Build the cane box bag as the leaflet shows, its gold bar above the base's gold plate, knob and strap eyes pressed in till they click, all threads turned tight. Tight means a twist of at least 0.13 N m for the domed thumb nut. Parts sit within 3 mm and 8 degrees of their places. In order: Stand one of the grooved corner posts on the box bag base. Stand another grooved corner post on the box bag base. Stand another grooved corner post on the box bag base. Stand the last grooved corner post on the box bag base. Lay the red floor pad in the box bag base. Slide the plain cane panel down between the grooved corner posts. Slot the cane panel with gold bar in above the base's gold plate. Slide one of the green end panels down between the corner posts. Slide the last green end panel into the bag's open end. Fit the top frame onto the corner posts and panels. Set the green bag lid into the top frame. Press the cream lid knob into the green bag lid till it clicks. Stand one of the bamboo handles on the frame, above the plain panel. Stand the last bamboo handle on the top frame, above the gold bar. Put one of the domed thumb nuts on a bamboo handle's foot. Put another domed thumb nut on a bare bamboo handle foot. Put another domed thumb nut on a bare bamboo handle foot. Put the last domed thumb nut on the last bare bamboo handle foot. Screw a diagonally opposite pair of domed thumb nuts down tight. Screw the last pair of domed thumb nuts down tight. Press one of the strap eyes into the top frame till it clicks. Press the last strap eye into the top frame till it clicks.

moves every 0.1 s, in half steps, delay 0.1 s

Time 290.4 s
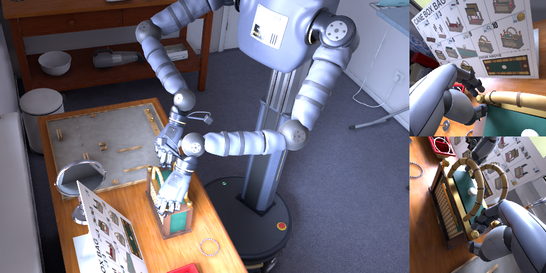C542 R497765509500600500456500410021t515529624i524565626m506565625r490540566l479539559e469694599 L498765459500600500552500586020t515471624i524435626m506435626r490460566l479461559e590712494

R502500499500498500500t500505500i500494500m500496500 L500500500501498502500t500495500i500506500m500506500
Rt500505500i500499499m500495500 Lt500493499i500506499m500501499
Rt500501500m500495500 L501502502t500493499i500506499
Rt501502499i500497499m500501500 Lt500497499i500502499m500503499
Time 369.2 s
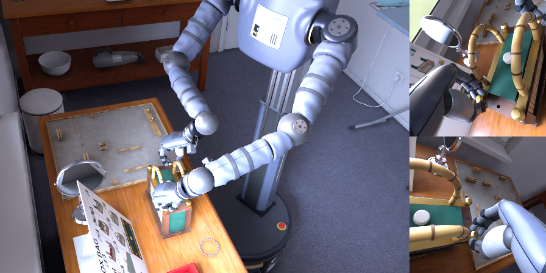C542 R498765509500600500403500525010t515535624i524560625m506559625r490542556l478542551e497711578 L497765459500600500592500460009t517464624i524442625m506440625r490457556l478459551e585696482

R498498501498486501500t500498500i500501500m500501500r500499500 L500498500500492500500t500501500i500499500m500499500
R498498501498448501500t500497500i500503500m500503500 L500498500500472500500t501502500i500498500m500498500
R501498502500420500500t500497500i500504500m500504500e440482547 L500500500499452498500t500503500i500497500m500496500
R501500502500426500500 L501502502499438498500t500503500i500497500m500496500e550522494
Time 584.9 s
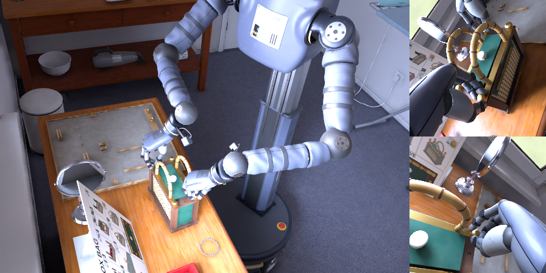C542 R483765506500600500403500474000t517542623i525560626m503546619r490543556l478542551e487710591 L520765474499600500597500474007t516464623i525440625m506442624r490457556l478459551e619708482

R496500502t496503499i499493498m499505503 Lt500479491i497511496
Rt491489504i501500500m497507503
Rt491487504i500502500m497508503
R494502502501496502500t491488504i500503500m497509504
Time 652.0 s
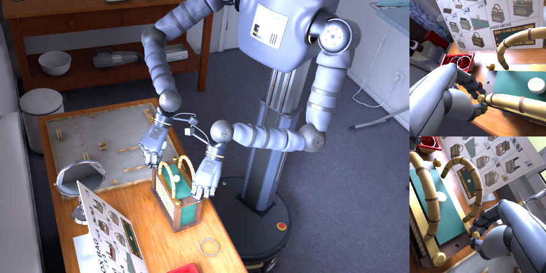C542 R485766507500600500454500411008t515535623i524557625m506559624r490543556l478541551e474702605 L522765474500600500538500592012t515468625i524441627m506442626r490460566l478461560e612727510

Lt502477492i498509496m500507496r500500497l501500497
Lt503472489i497514495m500511495
Lr500500497l501500497
Lt503482493i498511496m499507497r500500497l501499497
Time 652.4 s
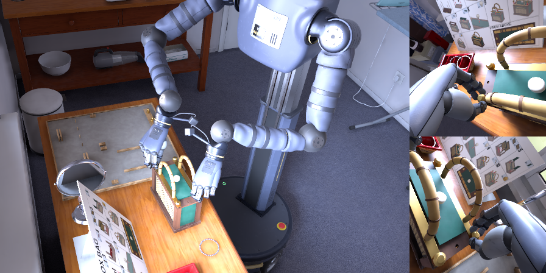C542 R485766507500600500454500411007t515535623i524557625m506559624r490543556l478541551e474702605 L523765475500600500538499592008t514465624i524440626m506442625r490460563l479461557e612727510

Lr500500497
Lr500500497l500500498
Lm500505498r500499497l500500498
hold
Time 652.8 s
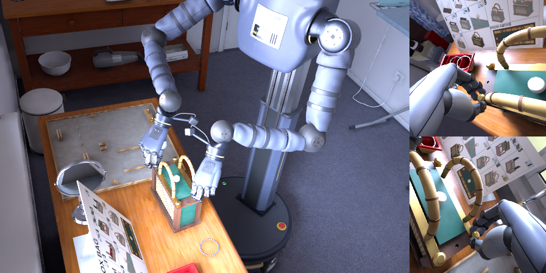C542 R485766507500600500454500411007t515535623i524557625m506559624r490543556l478541551e474702605 L523765475500600500538500592008t514465624i524440626m505443624r490460559l479461554e612727510

L498498501
Lt503482494i498512496r499499498l500499499
hold
Lt504480493i497513495m500506497r500499499l500499499
L498498501t504477491i497514494m500508496r500498499l500499499
Lt504475490i497516494m500509496
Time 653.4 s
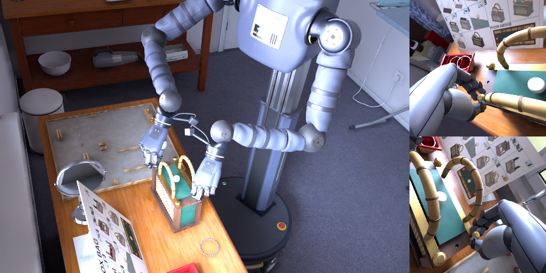C542 R485766507500600500454500411007t515535623i524557625m506559624r490543556l478541551e474702605 L522765474500600500538500592008t515464624i524440626m506443625r490458556l478459551e612727510

L498498501500514500500
L498498501500540500500t505475490e534488468
L501498502499558503500t504479492i497514495m500507497
L501496502501562502500t503477490i497516493m500507496
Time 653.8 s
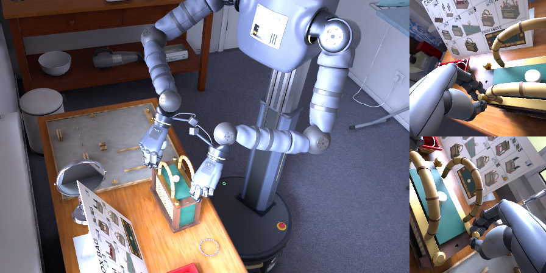C542 R485766507500600500453500411007t515535623i524557625m506559624r490543556l478541551e474702606 L522765474500600500560500580007t517464624i524439626m506445624r490457556l478459551e618725504

L499498503500562500500t501475490i497518493
L499496503500562500500
L499496503501562502500t498476490m500504498
L497496503501564502500
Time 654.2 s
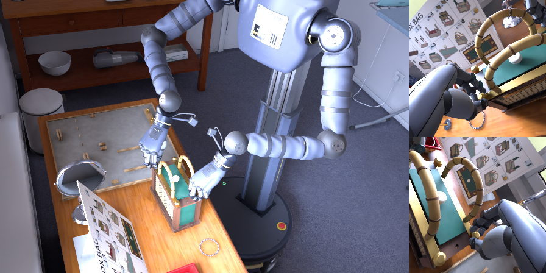C542 R484766507499600500453500412007t515535623i523557625m505559624r490543556l478541551e474702606 L523765474500600499590500544004t521462624i525439626m505447623r490457556l478459551e624719494

L499496503503548501500t495478490i495519492m501502499
L499496503503524501500
L499496503t492479490i496520492m501500500
L497496503500500500500
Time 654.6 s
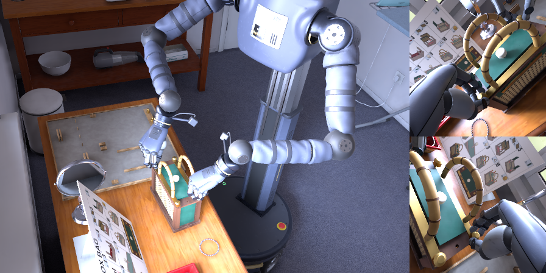C542 R484766507500600500453500412007t515535623i523557625m505559624r490543556l478541551e474702606 L523765474500600500597500523003t523462624i523438626m505448622r490457556l478459551e626715489

Lt490479491
hold
Lt495489496i498511497
Lt501500500i499500500
Lt500501500i500498500m500498500
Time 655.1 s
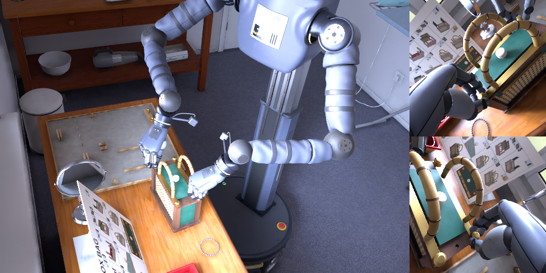C542 R484766507499600500453500412008t515535623i523557625m505559624r490543556l478541551e474702606 L523765474500600500597500523005t524463624i524437626m506449623r490457556l478459551e626715489

Lt499502500i500497500m500497500
L500498504500480500500t498503499i500496499m500495500
L500500504500448500500t496505499m500491501r500501502l500501501
L500502504502424499500t493505500i500499500m500488503r500503503l501503503
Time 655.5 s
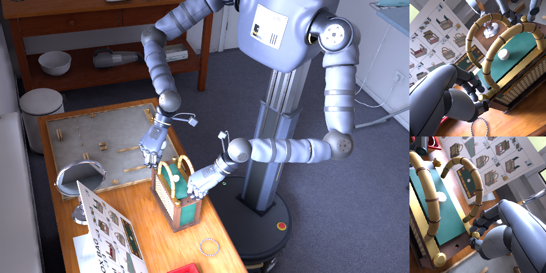C542 R484766507500600500453500412008t515535623i523557625m505559624r490543556l478541551e474702606 L522765474500600500592500539014t522467624i524434626m506443622r490457556l478459551e625718493

L501502502500416500500t493504501i500501500m501489503r500501505l501502505
L504502498499414498500i500502500m501494502r500501504e453538564
L503500497499412498500m501500500l500500502
L503500497499432498500m500502500r500500502l500500502
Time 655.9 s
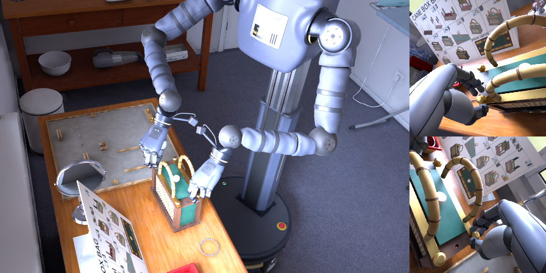C542 R485766507500600500453500411008t515535623i523557625m505559624r490543556l478541551e474702605 L522765475499600501552500585022t516472624i524435626m507433625r490459561l479461556e615726506

L504502498499466498500r500500502
L504502498497488499500r500500502l500500502
Lr500500502
Lr500500502l501500502
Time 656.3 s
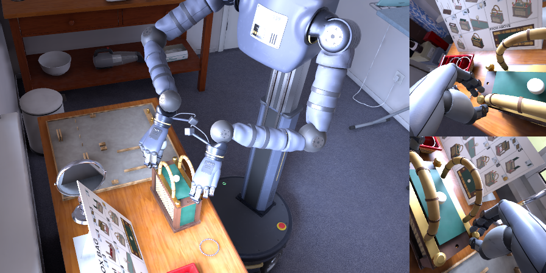C542 R485766507500600500454500411008t515535623i523557625m505559624r490543556l478541551e474702605 L522765475499600500538500592021t516472625i524435626m506435625r490459564l478461558e612727510

Lt499495500i500506500m500505500r500500502
Rt505523491i498491497
Lt500495500i500506500m500505500
Li500506500m500505500
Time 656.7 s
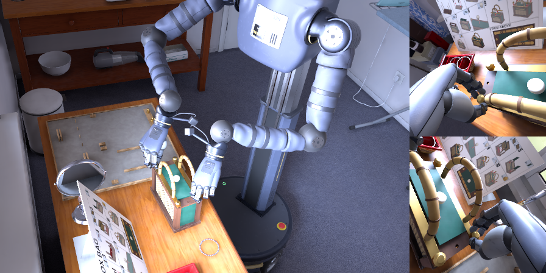C542 R485766507500600500454500411008t515535623i524557625m505559624r490543556l478541551e474702605 L522765475500600500538500592013t515468625i524440626m506440626r490459566l479461559e612727510

Lt500495499i499504499m500502499
Lt501484494i498508496m499507496r500500498l500499498
Lt503473489i497513494m499511494r500500497l500500497
Lt503471487i497515494m499513494r500500497
L502498499m500513494r500500497l501500497
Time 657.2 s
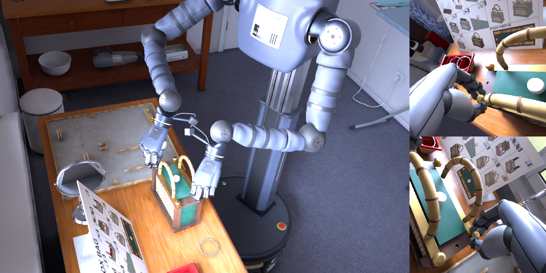C542 R485766507500600500454500411008t515535623i524557625m506559625r490543556l478541551e474702605 L522766475500600500538500592009t515465624i523441625m506442625r490459563l479461557e612727510

Li498516494r500500497
Lr500500497l501499498
Lr500500497l500500498
hold
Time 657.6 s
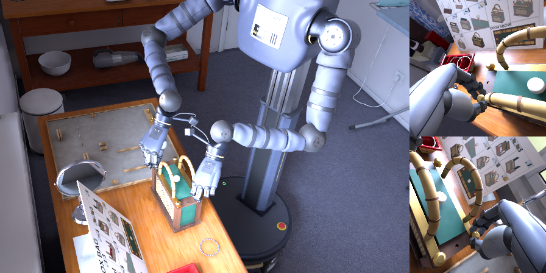C542 R485766507500600500454500411008t515535623i524557625m506559625r490543556l478541551e474702605 L522765475500600500538500592008t516465624i525442626m507441625r490459560l479460554e612727510

L500498500500514500500r500499497l500500498
L500500500502540499500
L500500500502558499500
L502498499500562500500r499499499l500499499e545474448
